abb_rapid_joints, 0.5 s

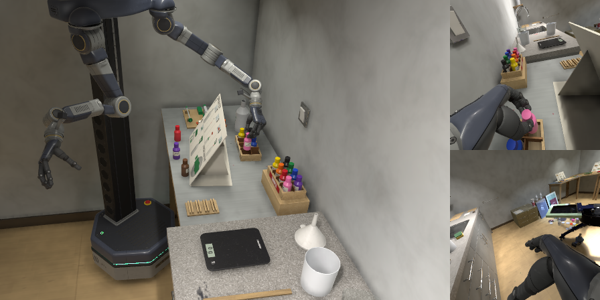R joints -14 18 98 101 29 -60 6, 358 -560 241, 76 7 -64, 9 -100 0, 96, tips 15 -12 123, 21 106 124, 4 106 125, -13 107 122, -28 104 102. L joints 49 56 -83 44 106 -51 -42, 583 273 138, -14 -37 -92, -92 39 -2, 16, tips 15 -30 124, 24 -60 125, 6 -61 125, -10 -43 56, -22 -42 51. Torso joints 825. Base. Camera 1420 -1107 1067, -48 69 -54, 79 61 6
T_ROB_R: MoveAbsJ [-13.8,18.2,97.7,101.0,29.0,-59.9,5.6], vmax, fine, tool0;
T_ROB_R: g_MoveTo 96.0;
T_ROB_R: Set_thumb [15.0,-12.1,123.1];
T_ROB_R: Set_index [21.1,105.7,124.2];
T_ROB_R: Set_middle [4.0,106.3,125.3];
T_ROB_R: Set_ring [-12.5,106.7,121.6];
T_ROB_R: Set_little [-28.1,104.4,102.2];
T_ROB_L: MoveAbsJ [49.5,55.5,-82.8,43.6,106.3,-50.6,-42.1], vmax, fine, tool0;
T_ROB_L: g_MoveTo 15.5;
T_ROB_L: Set_thumb [15.3,-30.0,124.1];
T_ROB_L: Set_index [23.6,-60.0,125.0];
T_ROB_L: Set_middle [6.1,-61.0,124.6];
T_ROB_L: Set_ring [-10.0,-42.9,55.7];
T_ROB_L: Set_little [-21.8,-41.9,50.5];
Set_torso [825.1];
Set_base [0.0,0.0,0.0];

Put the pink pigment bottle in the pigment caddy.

T_ROB_R: Set_thumb [14.9,-12.0,123.1];
T_ROB_L: MoveAbsJ [46.3,52.9,-80.3,37.4,107.0,-49.8,-47.7], vmax, fine, tool0;
T_ROB_L: g_MoveTo 0.8;
T_ROB_L: Set_thumb [16.7,-44.1,120.0];
T_ROB_L: Set_index [22.8,-54.6,123.5];
T_ROB_L: Set_middle [6.0,-54.0,121.6];
T_ROB_L: Set_ring [-9.9,-42.5,56.0];
T_ROB_L: Set_little [-21.1,-41.1,51.0];
Set_base [0.1,-0.1,0.0];
